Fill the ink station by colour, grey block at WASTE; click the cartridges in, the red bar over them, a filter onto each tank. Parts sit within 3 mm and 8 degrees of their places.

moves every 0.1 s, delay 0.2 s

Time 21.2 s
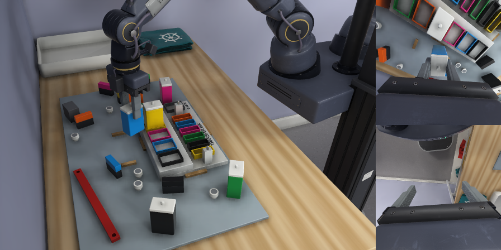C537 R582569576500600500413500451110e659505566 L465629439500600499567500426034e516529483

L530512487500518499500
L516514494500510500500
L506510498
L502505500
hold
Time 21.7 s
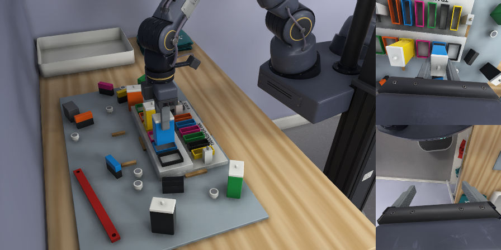C537 R582569576500600500413500451110e659505566 L483631431499600500534500406034e523524479

hold
hold
L500499500
L499501500501500500500
L499503501
L500504501
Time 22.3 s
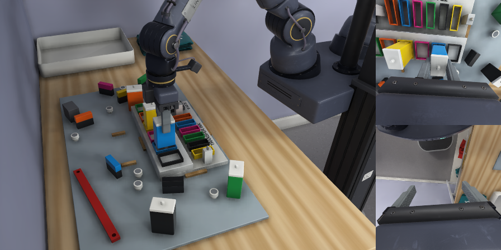C537 R582569576500600500413500451110e659505566 L483633431500600500534500406034e523525478

L501503501
L502503500
L501503500
L501503500
L501503500
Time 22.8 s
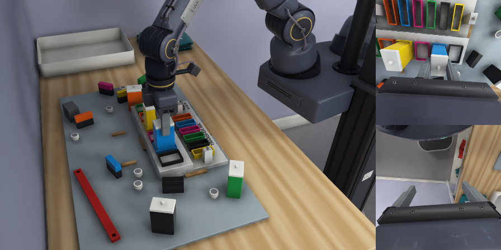C537 R582569576500600500413500451110e659505566 L483636431500600500534500406034e521526477

L501502500
L501500500500500500510
hold
hold
hold
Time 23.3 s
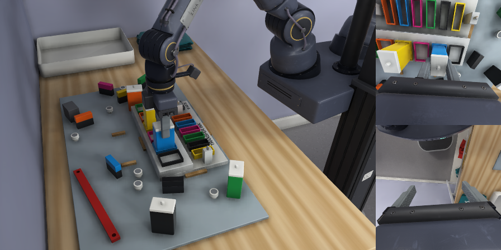C537 R582569576500600500413500451110e659505566 L483637431500600500534500406034e520527477

hold
hold
L501487500
L501473500500499500500
L501458497500496500500
L502454490500493500500
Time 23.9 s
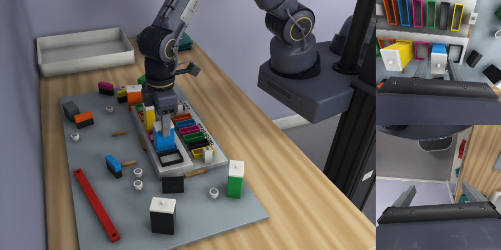C537 R582569576500600500413500451110e659505566 L483633431500600500534500406044e521526478

L503470472500484500500
L504491454500476500522
L504507446500472500500
L504512444500471500500
L505513446500472500500
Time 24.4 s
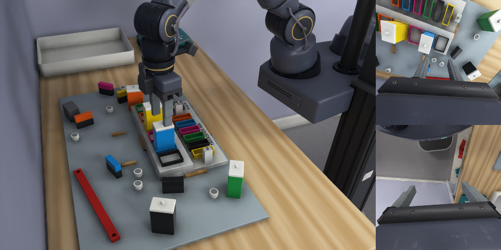C537 R582569576500600500413500451110e659505566 L484619417500600500560500420044e524524477

L505513445500471500500
L504513445499471501500
L504514447499473501500
L504514454500476500500
L503515462500480500500
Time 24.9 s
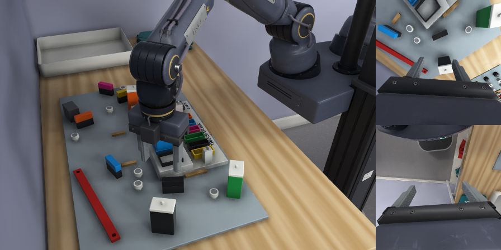C537 R582569576500600500413500451110e659505566 L485627387500600500593500463066e515545458

L502513479499489501500
L501510492499496501500
hold
hold
L501499501
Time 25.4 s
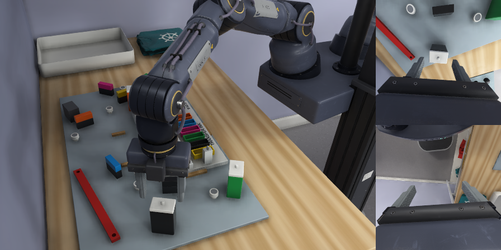C537 R582569576500600500413500451110e660505566 L486634373500600500599500486066e517562444

hold
L501501500
L501507501
L501514501
L501519501
L501521500
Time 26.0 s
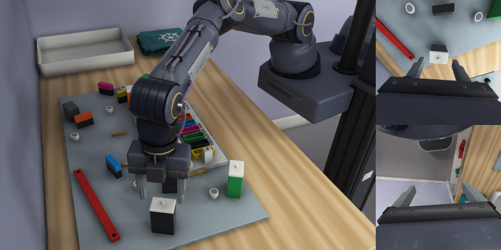C537 R582569576500600500413500451110e659505566 L486635373500600500599500486066e517563444

L501516500
L501511501
L501505501
hold
hold
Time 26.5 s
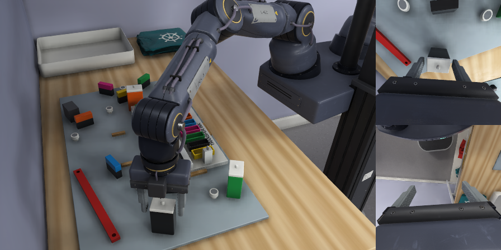C537 R582569576500600500413500451110e659505566 L486645373500600500599500486066e516567443

L501499500500500500477
hold
hold
hold
hold
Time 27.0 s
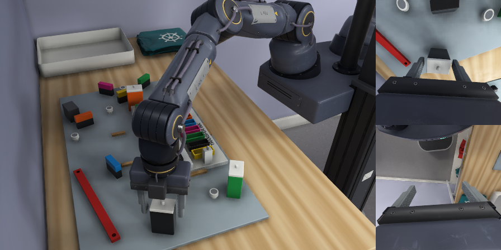C537 R582569576500600500413500451110e659505566 L486646373500600500599500486062e516567443

hold
L501497501
L501488502
L501477505500499500490
L501470518499495500500
L501470533500490500500
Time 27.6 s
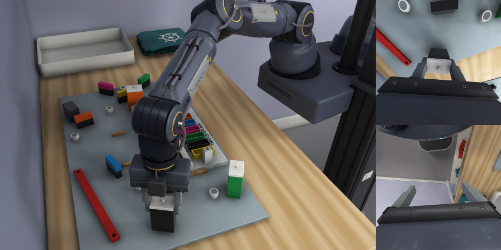C537 R582569576500600500413500451110e659505566 L486643373500600500599500486050e516566443

L501476544500487500500
L503484548500486499500
L502487551500485500500
L502488551500485500500
L502489551501485500500
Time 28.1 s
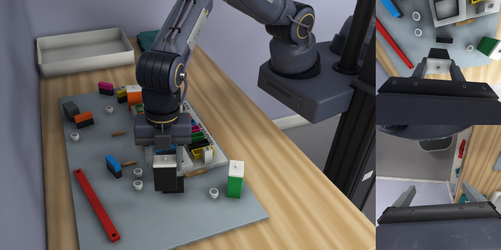C537 R582569576500600500413500451110e660505566 L487631394500600499600500507050e513546460

L503492548501485499500
L502503537500488500500
L501513526500492500500
L501514513
L502510504
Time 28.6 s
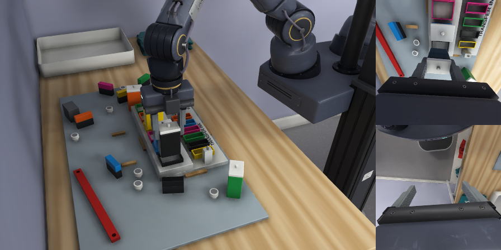C537 R582569576500600500413500451110e659505566 L488629418500600499595500532050e517530478

L502504500
hold
hold
hold
L500499500
L500501500
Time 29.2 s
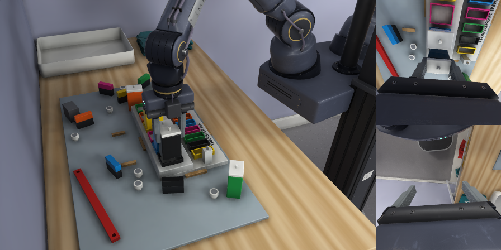C537 R582569576500600500413500451110e659505566 L488633420500600500594500534050e516531479

L501503499501499501500
L501503499
L501503500500500500500
L501503501
L501503501
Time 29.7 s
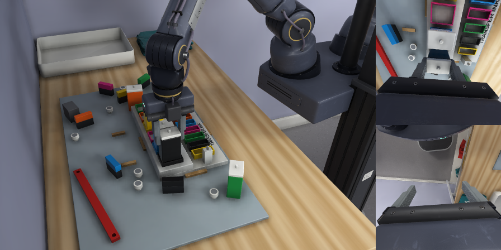C537 R582569576500600500413500451110e659505566 L488635420500600500594500535050e515532478

L501503500
L501503500
L501502500
L501501500500500500510
hold
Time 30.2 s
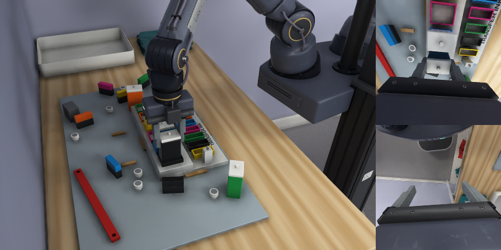C537 R582569576500600500413500451110e659505566 L488637420500600500594500534050e514533478

hold
hold
hold
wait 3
L501487500
L503472499
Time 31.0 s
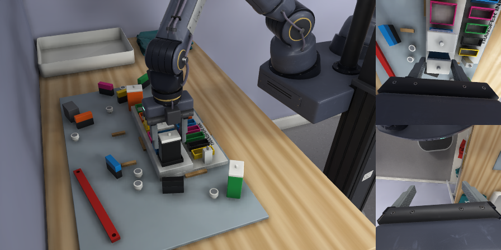C537 R582569576500600500413500451110e659505566 L488637420500600500594500534060e514533478

L511459496500504500500
L521455491500508500500
L535464483500513500500
L546478478500517500490
L552491476500518500500
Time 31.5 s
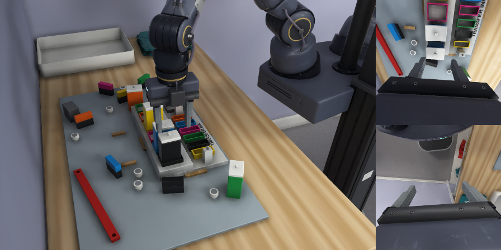C537 R582569576500600500413500451110e659505566 L492622418500600500596500529060e521525480

L553501476501518500500
L549514477500518500500
L544526479500517500500
L531534486500512499500
L519536492500507499500
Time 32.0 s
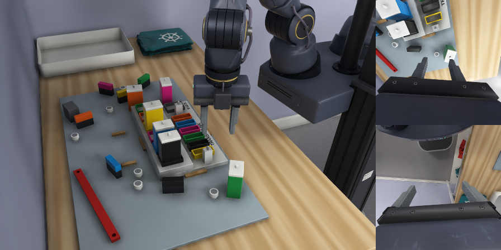C537 R582569576500600500413500451110e659505566 L518619404500600500600500496050e527523473

L508526498499504500500
L503513500
L501505501
hold
hold
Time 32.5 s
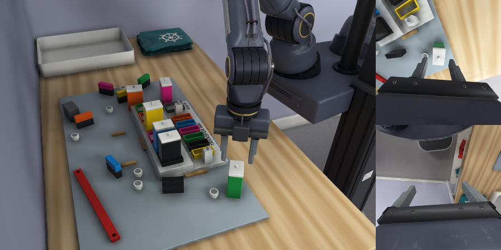C537 R582569576500600500413500451110e659505566 L527634400500600500598500483050e524530464

hold
L501506500
L501514500
L501520500
L501521501
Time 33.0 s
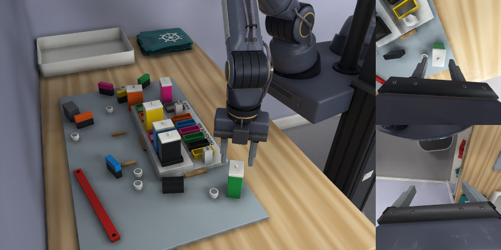C537 R582569576500600500413500451110e659505566 L527636400500600500598500483050e524531464

L500517501
L501510500500499500500
L501505500
hold
hold
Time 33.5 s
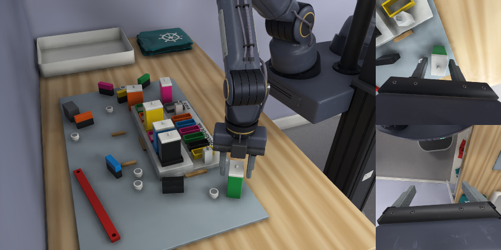C537 R582569576500600500413500451110e659505566 L527645400500600500599500484050e521536460

L501499500500500500477
hold
hold
hold
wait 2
L500497501
